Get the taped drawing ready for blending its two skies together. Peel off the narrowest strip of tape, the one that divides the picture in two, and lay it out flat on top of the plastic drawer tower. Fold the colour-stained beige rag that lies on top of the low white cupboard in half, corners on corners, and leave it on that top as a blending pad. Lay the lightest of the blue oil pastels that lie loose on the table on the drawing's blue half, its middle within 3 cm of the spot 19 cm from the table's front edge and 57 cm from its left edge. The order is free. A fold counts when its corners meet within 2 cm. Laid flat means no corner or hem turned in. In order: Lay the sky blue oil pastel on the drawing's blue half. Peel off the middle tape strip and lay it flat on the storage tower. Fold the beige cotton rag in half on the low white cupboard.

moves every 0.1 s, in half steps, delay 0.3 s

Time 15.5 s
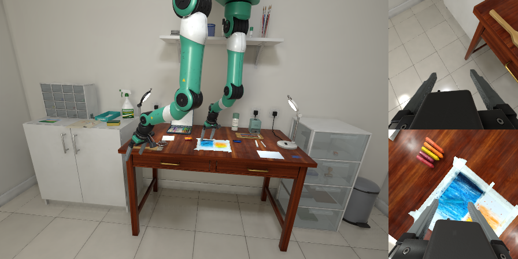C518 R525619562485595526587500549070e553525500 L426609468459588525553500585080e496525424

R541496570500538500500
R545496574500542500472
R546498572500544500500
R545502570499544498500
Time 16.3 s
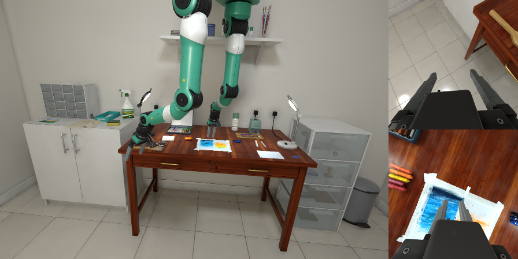C518 R537619581495596529599501513026e549525513 L426609468459588525553500585080e496525424

R528510540496528500500
hold
hold
hold
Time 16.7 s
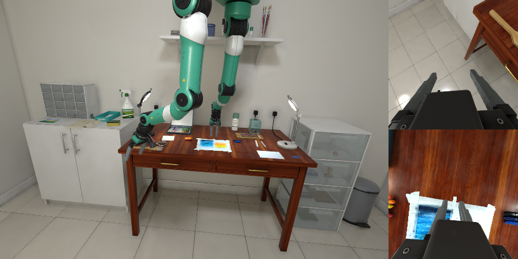C518 R542621589501597526600501494026e547523526 L426609468459588525553500585080e496525424

hold
R497516503497502499500
R496530502493502499500
R496534502490502498500
R498526501491500499500
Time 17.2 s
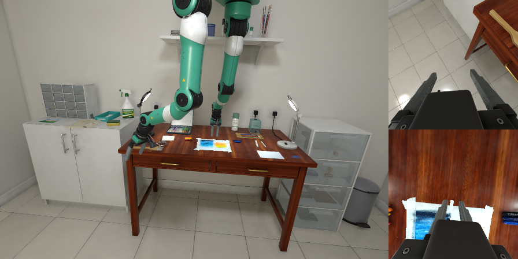C518 R543622590502597525600500492026e547523528 L426610468459588525553500585080e496525424

R499516498
R500510500
hold
R500502500
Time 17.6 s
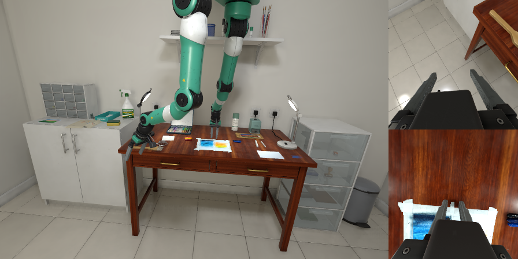C518 R542626590502598521600499491026e546519538 L426609468459588525553500585080e496525424

hold
hold
hold
R500502500500500500495
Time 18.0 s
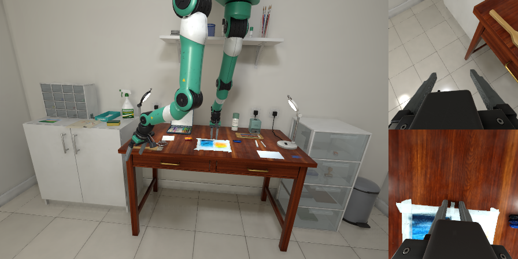C518 R542627590502598520600500491026e545518540 L426610468459588525553500585080e496525424

hold
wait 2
R504502498499500498493
hold
hold
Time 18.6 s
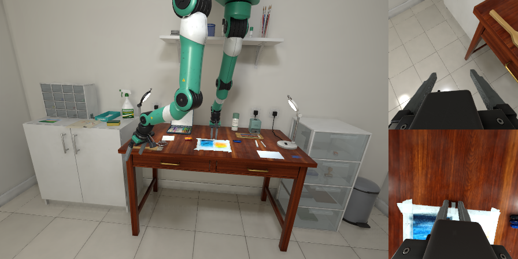C518 R542627590502598520600500491017e545518541 L425609468459588525553500585080e496525424

hold
R504502498502500499494
hold
hold
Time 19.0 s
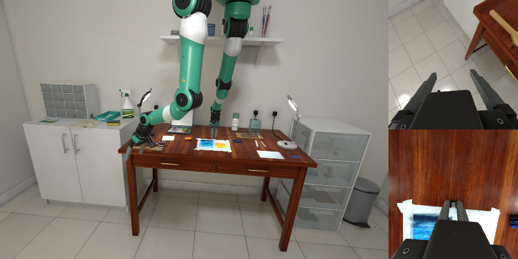C518 R542627590502598520600500491016e545518541 L425609468459588525553500585080e496525424

hold
R504502498499500498495
hold
R504502498499500498497
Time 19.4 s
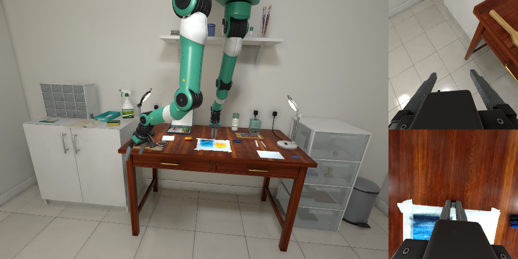C518 R542627590502598520600500491011e545518540 L425609468459588525553500585080e496525424

hold
hold
hold
hold
